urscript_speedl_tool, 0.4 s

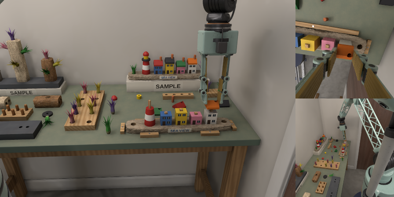R 242 410 797, 1 99 -17, 100 0 6, 45. Base. Camera 544, 0 46 89, 100 1 0

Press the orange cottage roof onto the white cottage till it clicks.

speedl(in_tool([-0.002, -0.001, 0.010, 0.00, 0.01, 0.02]), a=5)
rq_move(204)
set_base([0.000, 0.000, 0.000])
